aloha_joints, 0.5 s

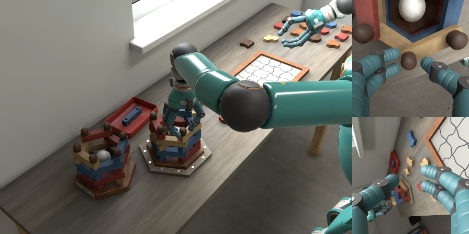R joints 93 87 -102 124 33 -5 -123, 488 -165 196, 56 66 -51, -33 -39 -86, 28, tips 0 -23 146, 12 22 147, -12 22 147. L joints 87 89 -84 101 -80 77 -83, 440 404 153, 0 1 -100, -40 -92 -1, 27, tips 0 22 145, 12 -21 146, -12 -21 146. Torso joints 478. Base. Camera -150 1027 924, 54 -54 -65, -71 -70 0
[1.521, 1.552, -1.469, 1.768, -1.404, 1.344, -1.454, 0.21, 0.000, 0.022, 0.145, 0.012, -0.021, 0.146, -0.012, -0.021, 0.146, 1.627, 1.525, -1.787, 2.166, 0.583, -0.093, -2.144, 0.22, 0.000, -0.023, 0.146, 0.012, 0.022, 0.147, -0.012, 0.022, 0.147, 0.478, 0.000, 0.000, 0.000]

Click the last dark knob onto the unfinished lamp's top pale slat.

[1.544, 1.561, -1.451, 1.770, -1.388, 1.382, -1.454, 0.10, 0.000, 0.011, 0.142, 0.012, -0.013, 0.145, -0.012, -0.012, 0.144, 1.626, 1.525, -1.787, 2.166, 0.583, -0.093, -2.144, 0.22, 0.000, -0.023, 0.145, 0.012, 0.022, 0.147, -0.012, 0.022, 0.147, 0.478, 0.000, 0.000, 0.000]
